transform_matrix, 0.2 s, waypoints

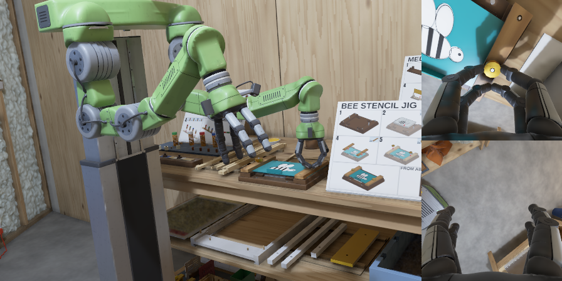R 580 -197 246, 34 0 -94, 83 -47 30, 126, tips 18 -74 147, 18 74 147, -18 74 147, -18 -74 147. L 464 341 63, 0 0 -100, 89 45 0, 23, tips 19 20 146, 18 -19 146, -18 -7 142, -18 6 141. Base. Camera 1096 -904 461, -64 74 -20, 77 63 -10
right matrix: 0.441 0.830 0.342 0.580 0.883 -0.469 -0.001 -0.197 0.160 0.302 -0.940 0.246; gripper: 0.126; thumb: 0.018 -0.074 0.147; index: 0.018 0.074 0.147; middle: -0.018 0.074 0.147; ring: -0.018 -0.074 0.147
left matrix: -0.447 0.895 0.004 0.464 0.895 0.447 -0.003 0.341 -0.004 0.002 -1.000 0.063; gripper: 0.023; thumb: 0.019 0.020 0.146; index: 0.018 -0.019 0.146; middle: -0.018 -0.007 0.142; ring: -0.018 0.006 0.141
base: 0.000 0.000 0.000

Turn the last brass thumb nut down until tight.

right matrix: 0.441 0.830 0.343 0.580 0.883 -0.469 -0.001 -0.197 0.160 0.303 -0.939 0.246
left matrix: 0.052 0.999 0.001 0.455 0.999 -0.052 -0.004 0.340 -0.004 0.001 -1.000 0.063; gripper: 0.007; thumb: 0.018 0.006 0.141; index: 0.018 0.001 0.138; middle: -0.018 -0.001 0.139; ring: -0.018 0.001 0.139
